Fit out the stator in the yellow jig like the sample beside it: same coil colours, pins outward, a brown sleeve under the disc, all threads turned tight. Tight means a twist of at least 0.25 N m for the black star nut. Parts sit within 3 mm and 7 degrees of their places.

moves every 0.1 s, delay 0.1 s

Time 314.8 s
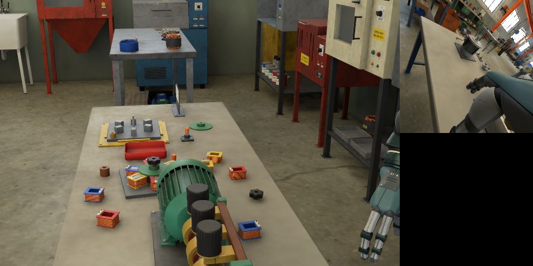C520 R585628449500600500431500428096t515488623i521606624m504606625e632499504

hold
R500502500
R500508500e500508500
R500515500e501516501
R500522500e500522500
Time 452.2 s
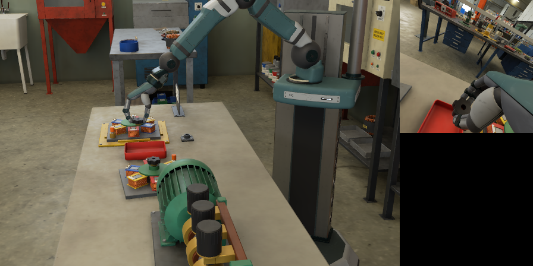C520 R438638679497597475401500512031t515523624i522569625m504569625e536532705

R480498569501512500500
R484499569501511501500
R487501569500511501500
R491504563500511500500
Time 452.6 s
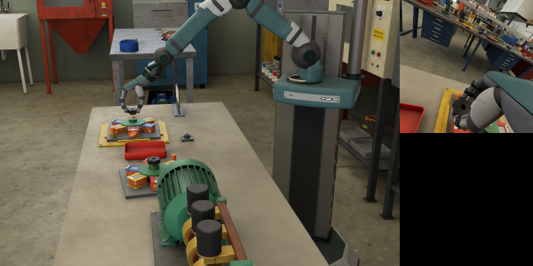C520 R431638707493597476404500529031t515523624i522569625m504569625e533534717

R494507556500509500500
R497513542501507500500
R499517528500504500500
R499512514
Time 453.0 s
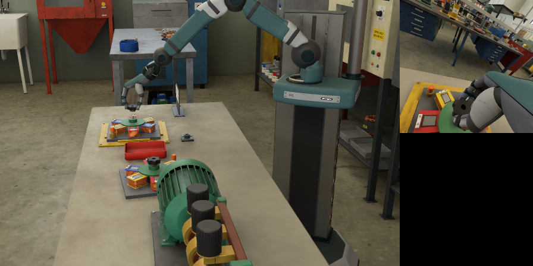C520 R429643725491597477408500539031t515523624i522569625m504569625e530538724

R500504505
hold
R501499501500500500500
hold
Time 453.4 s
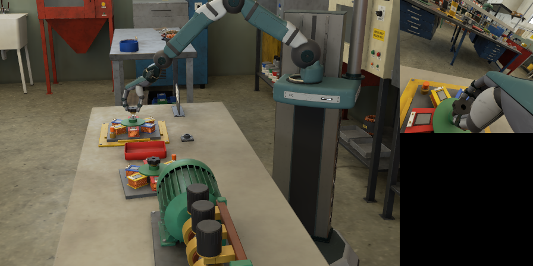C520 R429644727491597478408500539031t515523624i522569625m504569625e530539725

hold
R499505500501499499500
R498510501
R498511501
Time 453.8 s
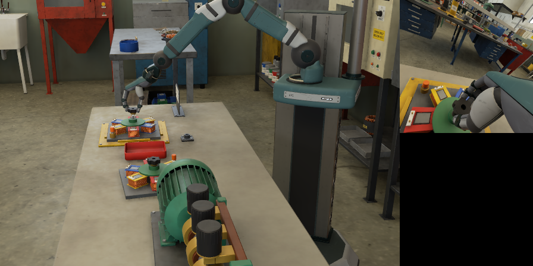C520 R429646727492597478408501538031t515523624i522569625m504569625e529540725

R499509500
R500505500
hold
hold
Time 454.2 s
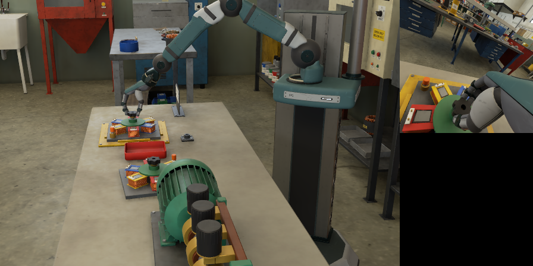C520 R428649727492597478408501538031t515523624i522569625m504569625e528542725

hold
R500500500500499499500t501510498i499493498m500497499
R500500499501499499500t500499500i500499500m500499500
R500500499501498500500t500498500i500502500m500502500
R499500499502498500500t500496500i500504500m500504500
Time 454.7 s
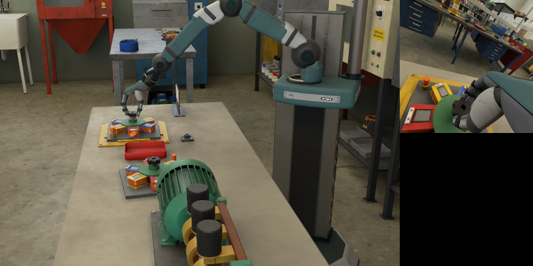C520 R428649727492598479407501537034t515520624i521570625m504570625e528542725

R498500498503496499500t500491500i500511500m500512500
R497501497504494499500t500477499i500523500m500521500
R496501497504494499500t500481500i500520500m500520500
R496500497505493499500t500489500
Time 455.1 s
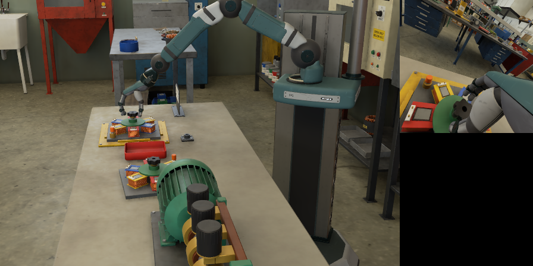C520 R427649726495599484405500530074t515502624i521591626m504590625e527543724

R496500497505493499500
R495500497505493499500
R496501497505493499500
R496501497505493499500
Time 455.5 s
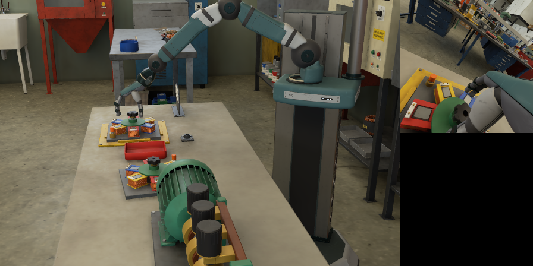C520 R425650725498600491402500519080t515499624i521594625m504594625e526545723

R496501497505493500500
R496501497505493500500
R496500497505493499500
R496500498504494499500
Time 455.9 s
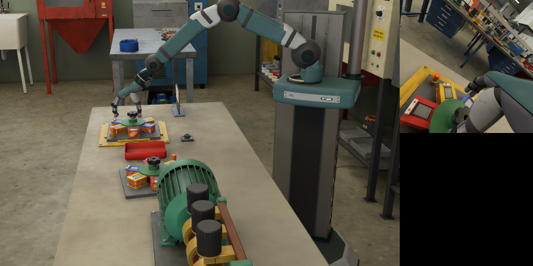C520 R424650724500600498400500509080t515499624i521594625m504594625e525547723

hold
R500500499501499500500
hold
R500500500
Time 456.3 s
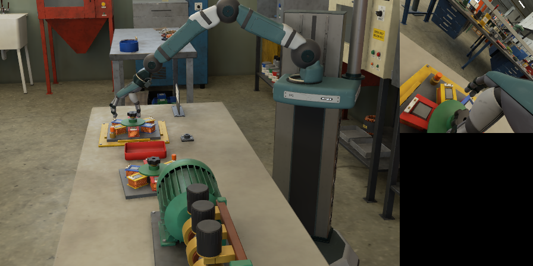C520 R423650724500600500400500505080t515499624i521594625m504594625e525547722

hold
R498500501
R496500502
R494500503
R494500502
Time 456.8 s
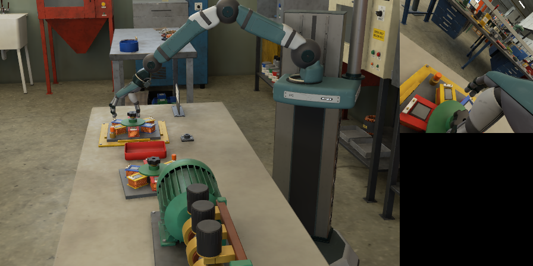C520 R422650725500600500400500505081t515498624i521594625m504594625e524549723

R493500499t500503500
R492499495t500506501
R488499494500499500500t500508501
R484499495t499509501
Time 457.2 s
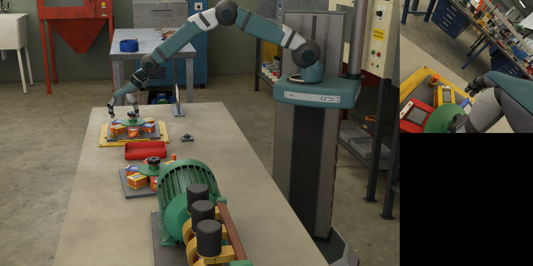C520 R420650724500600500400500505086t516493623i521594625m504594625e522551722

R482500501t497511501
R483500508500501501500t494511501
R489500515500502501500t490510501
R496500518500502500500t488505500
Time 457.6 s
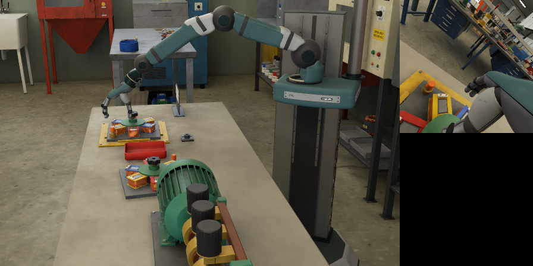C520 R413650725500600500400500506076t522503625i521594625m504594625e520557723

R505501516500502500500t489500500
R512501512t492496499
R516500505t495494499
R518500499t498492499
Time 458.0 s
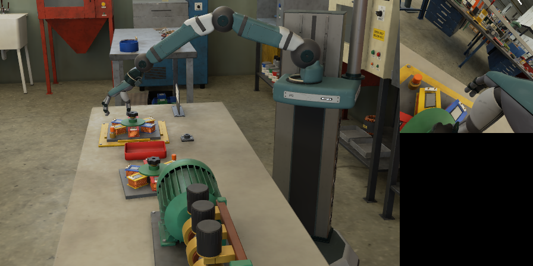C520 R415650732500600500400500509071t510508625i521594625m504594625e522554726

R515500491500499500500t502491499
R510501484500498500500t506490500
R502501480500497500500t510492500
R494500480500497500500t513497501
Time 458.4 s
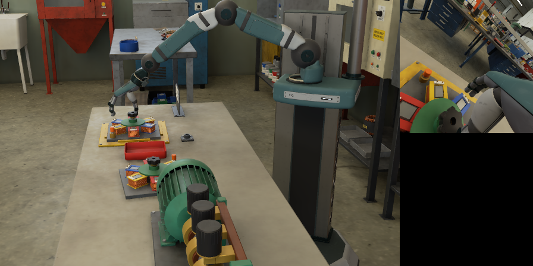C520 R421651728500600500400500507083t503496622i521594625m504594625e523550724

R486499486t515503502
R480499494t512507502
R481500505t505508501
R485500512500502500500t501509501
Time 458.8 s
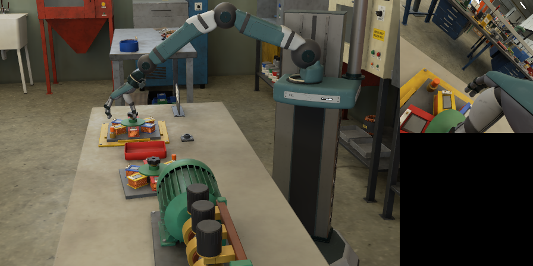C520 R415651723500600500400500504087t521493623i521594625m504594625e521555722

R491500516t496509501
R498501518500502500500t495506501
R507501517500503500500t489502501
R514501512t487496500
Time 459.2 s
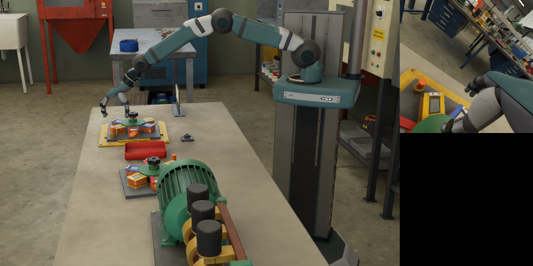C520 R413650730500600500400500508071t527508625i521594625m504594625e520557725

R518502503t487491499
R519502494t492486498
R515501487500498500500t497485498
R509501481500497500500t504485499
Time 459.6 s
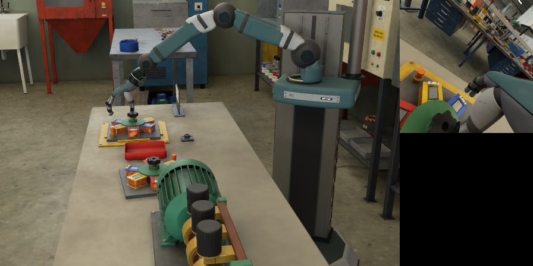C520 R419651731500600500400500509073t505506624i521594625m504594625e523551725

R500500479500497501500t509490500
R492500482500498501500t513496501
R485500490500499500500t514502502
R480500498t510506502
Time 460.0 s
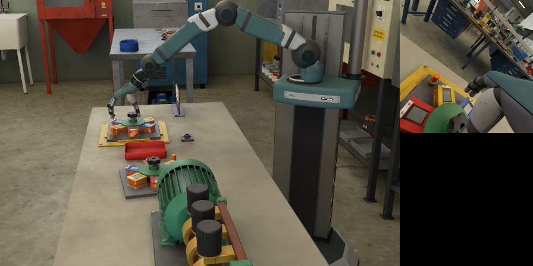C520 R419651723500600500400500505090t513489623i521594625m504594625e522552722

R482500506500501500500t504509501
R486500513500502501500t499511502
R493500517500502501500t495511502
R500500520500503500500t493508501
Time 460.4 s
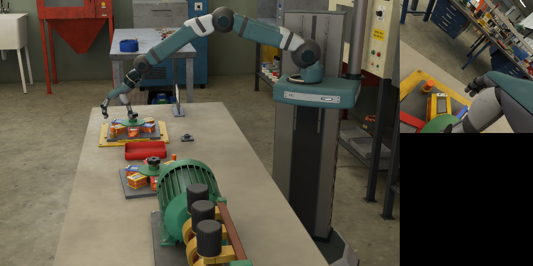C520 R413651726500600500400500507082t528498624i521594625m504594625e520558724

R509501516500502500500t490502500
R516502509t488496499
R519502499t486490499
R519502491t490486499
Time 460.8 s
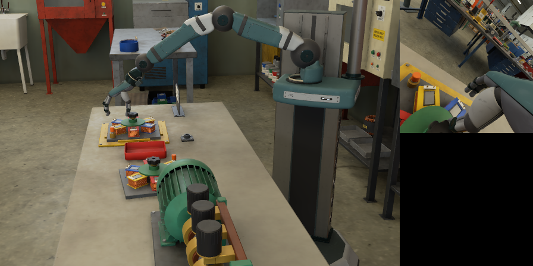C520 R416651733500600500400500510067t516512625i521594625m504594625e522553726

R513502484500498500500t496484498
R506501479500497500500t504485499
R497500480500497500500t508491500
R490500484500498500500t512498501
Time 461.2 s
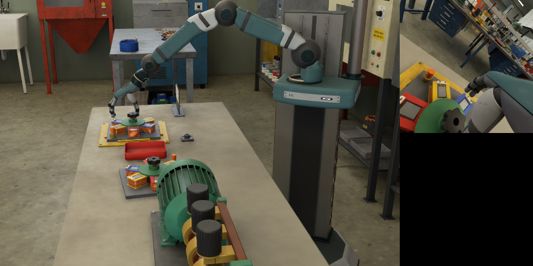C520 R421651726500600500400500506086t502493622i521594625m504594625e523551723

R483500492t514503502
R479500500t511507502
R482500509500501501500t504509502
R488500515500502501500t498510501
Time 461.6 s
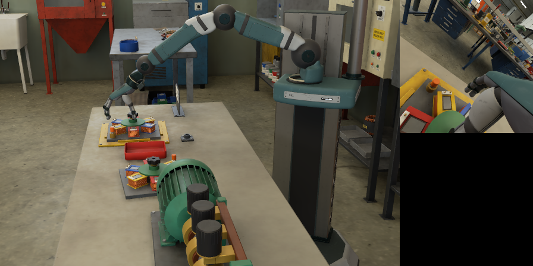C520 R415651723501600500400501505088t524491623i521594625m504594625e520557722

R495500519500502501500t495510501
R503501519500502500500t492505501
R512501514500502500500t489499500
R518502505t487493500
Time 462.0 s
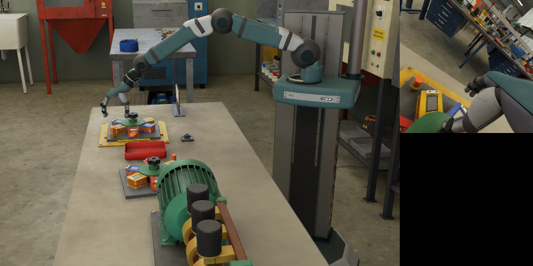C520 R413651732500600500400500510070t525510625i521594625m504594625e520556726

R519502495501499500500t487488499
R517502488501498500500t493485498
R511501482500497500500t499484498
R505501480500497500500t506487499
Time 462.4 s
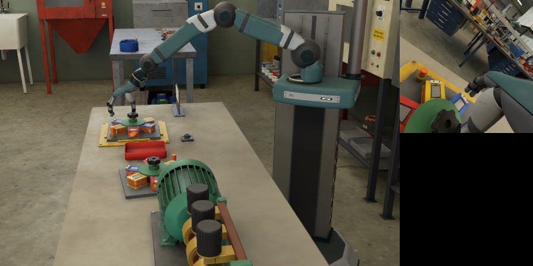C520 R420651730500600500400500508077t503502623i521594625m504594625e523551724

R500500487t510494500
Rt513500501
Rt512503502
R499499501t510505502
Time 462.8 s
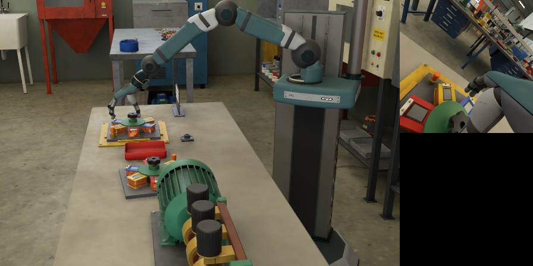C520 R421652725500600500400500505088t511492622i521594625m504594625e523550723

Rt507506502
Rt505508501
Rt504508501
Rt502508501
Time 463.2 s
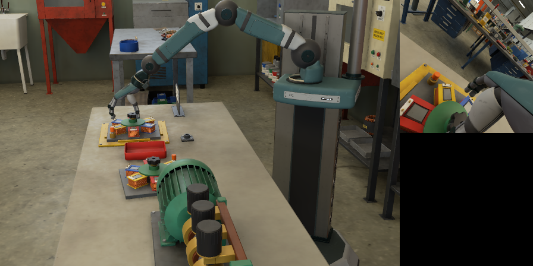C520 R421652725500600500400500506085t518494624i521594625m504594625e523550723

Rt501508501
R497500499t500509501
R496500498t499509501
R495499497t499510501
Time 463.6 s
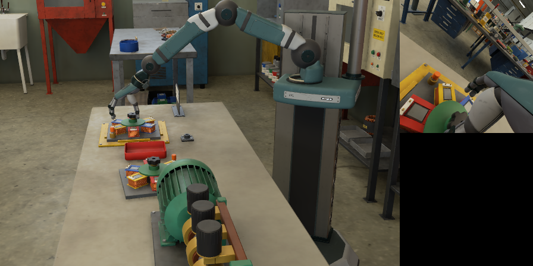C520 R421652725500600500400500506084t518496624i521594625m504594625e523550723

R494499496500499500500t499510501
R494499496t498511501
R493499497t498512501
R493499497t497513501
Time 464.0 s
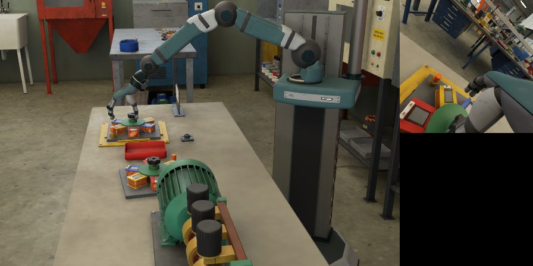C520 R420652724501600500400501505084t517496624i521594625m504594625e522552722

R492499498
R492499498t496514502
R491499498t496515502
R491499499t496517502
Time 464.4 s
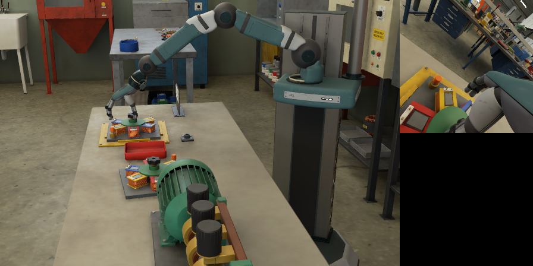C520 R418652723501600500400501505085t517494624i521594625m504594625e522553722

R491499500t496519502
R490499500t495521502
R490499500t494522501
R490499501t493524501
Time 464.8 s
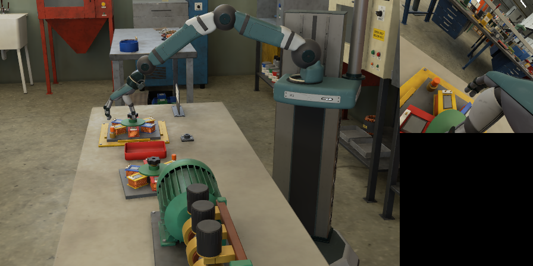C520 R417652723501600500400501505087t519492623i521594625m504594625e521555722

R489499502t492526501
R489499503t490527501
R488499503t488528501
R488499503t487529500
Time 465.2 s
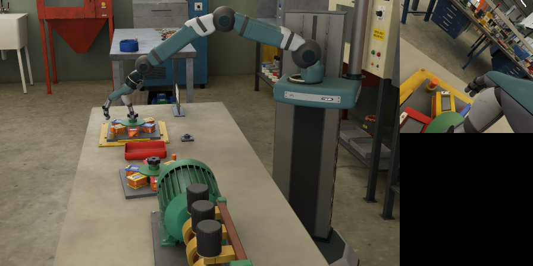C520 R415652724501600500400501506086t522493623i521594625m504594625e520557722

R489499504t484530500
R493500504500500501500t482522499
Rt498493500
R500499496500499500500t506481501
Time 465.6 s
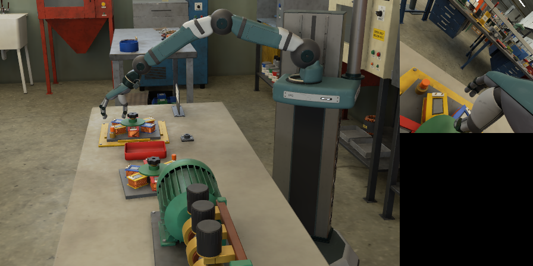C520 R412652727500600500400500507058t508521624i521594625m504594625e519558723

R500500497t507481500
R500500498t505487499
Rt503488499
R497499502t500490499
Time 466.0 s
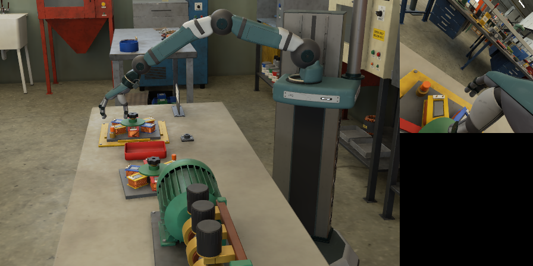C520 R412651725500600500400500506076t516504625i521594625m504594625e519559723

R491498508500501500500t499492499
R490491508
R492481504t495498499
R501480498t493500500
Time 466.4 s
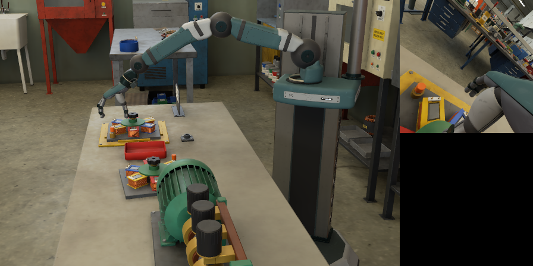C520 R409649727500600500400500507084t519495624i521594625m504594625e519561724

R511487492500499500500t497503500
R519494489500498500500t500504501
R522497489
R523499489500498500500
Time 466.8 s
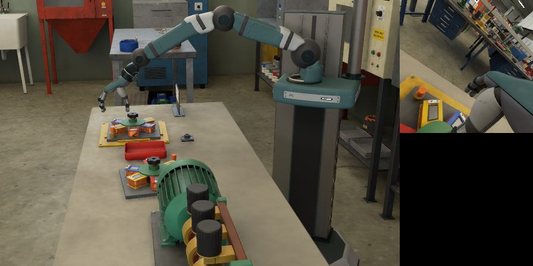C520 R414644724500600500400500505082t515498624i521594625m504594625e523551722

R522501489t500501500
R516506492
R508512496
R502516499
